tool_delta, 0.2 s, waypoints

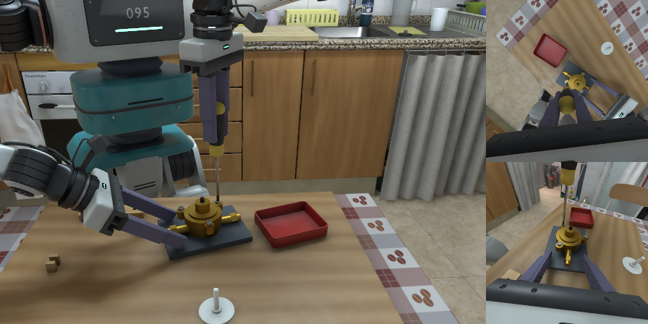R -129 441 609, 75 60 28, 35 0 -94, 76. L -48 271 664, 0 100 0, -46 0 -89, 28. Base. Camera 484, 0 45 89, 100 0 0

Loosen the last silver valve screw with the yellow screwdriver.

R491499504500497500500 L500500494500500518472 B500500500
